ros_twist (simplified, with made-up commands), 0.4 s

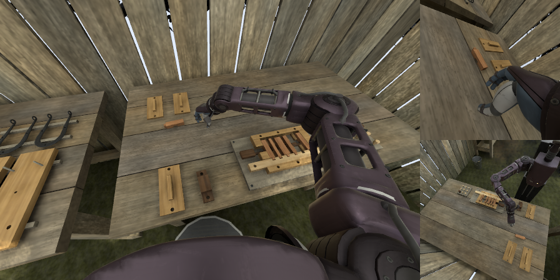R 542 -8 78, 0 -1 -100, 74 67 -1, 41, tips 12 12 104, 20 66 106, 5 66 105, -8 34 55, -18 33 50. Base. Camera 124 -7 536, 58 -4 -82, -7 -100 0

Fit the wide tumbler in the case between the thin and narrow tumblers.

twist: {linear: {x: 0.087, y: 0.198, z: -0.001}, angular: {x: 0.01, y: 0.01, z: -0.70}}
gripper: {position: 0.041}
thumb: {thumb_x: 0.000, thumb_y: 0.000, thumb_z: 0.000}
index: {index_x: 0.000, index_y: 0.000, index_z: 0.000}
middle: {middle_x: 0.000, middle_y: 0.000, middle_z: 0.000}
ring: {ring_x: 0.000, ring_y: 0.000, ring_z: 0.000}
little: {little_x: 0.000, little_y: 0.000, little_z: 0.000}
cmd_vel: {linear: {x: 0.000, y: 0.000}, angular: {z: 0.000}}
